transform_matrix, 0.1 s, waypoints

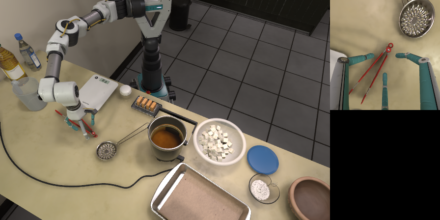R 693 -458 31, 0 0 -100, 66 -75 0, 76, tips 0 -45 200, 38 22 199, -38 22 199. Base. Camera 1333 -242 1040, -55 15 -82, 22 97 3
matrix: 0.753 0.658 0.000 0.693 0.658 -0.753 -0.001 -0.458 -0.001 0.000 -1.000 0.031; gripper: 0.076; thumb: 0.000 -0.045 0.200; index: 0.038 0.022 0.199; middle: -0.038 0.022 0.199
base: 0.000 0.000 0.000

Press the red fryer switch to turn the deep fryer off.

matrix: 0.752 0.659 0.006 0.695 0.659 -0.752 0.001 -0.449 0.005 0.003 -1.000 0.064; thumb: 0.000 -0.044 0.199; index: 0.039 0.022 0.199; middle: -0.039 0.022 0.199
base: 0.000 0.000 -0.001
